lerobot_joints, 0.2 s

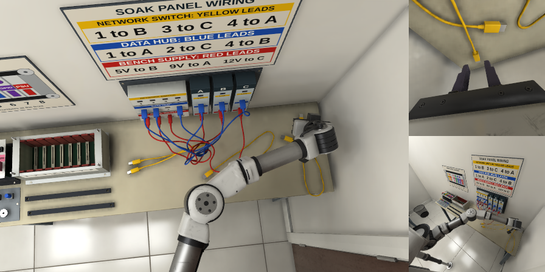R joints 24 94 99 58 109 72 113, 737 -568 55, 45 -16 -88, 34 94 0, 33. Torso joints 602. Base. Camera 491 -165 1189, 24 -6 -97, -25 -97 0
{"j1.pos": 24.5, "j2.pos": 93.7, "j3.pos": 98.7, "j4.pos": 58.3, "j5.pos": 108.6, "j6.pos": 72.2, "j7.pos": 112.5, "grip.pos": 30, "t1.pos": 602.5, "forward.pos": 0.0, "left.pos": 0.0, "turn_left.pos": 0.0}

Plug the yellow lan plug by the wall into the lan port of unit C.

{"j1.pos": 25.3, "j2.pos": 92.7, "j3.pos": 98.9, "j4.pos": 56.1, "j5.pos": 108.3, "j6.pos": 71.8, "j7.pos": 113.3, "grip.pos": 30, "t1.pos": 602.5, "forward.pos": 0.1, "left.pos": -0.1, "turn_left.pos": 0.0}
